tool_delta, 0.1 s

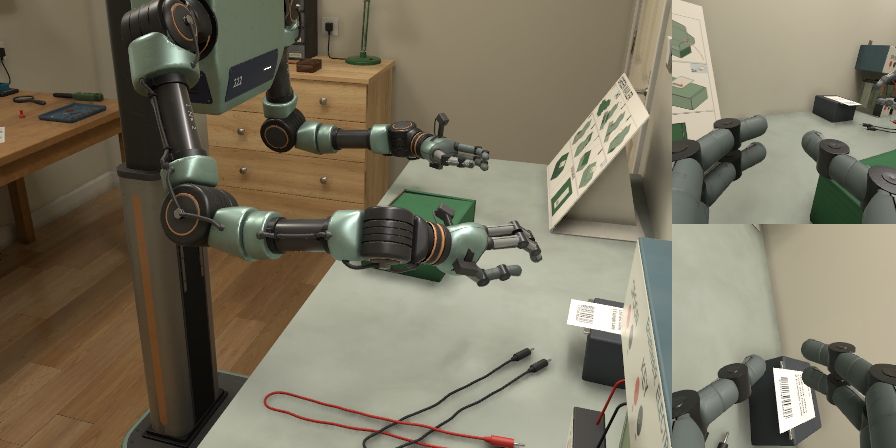R 280 466 913, 89 32 31, 41 -87 -27, 26, tips 0 -23 146, 12 21 146, -12 21 147. L 300 469 1378, 58 -3 -81, -81 -8 -58, 26, tips 0 22 146, 12 -20 147, -12 -21 147. Base. Camera 601, 0 41 91, 100 0 0

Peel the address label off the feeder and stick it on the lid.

R449517492489484481501t500500500i500499499m500501500 L500500500500500500499t500499500i500500500m500501500 B500500500
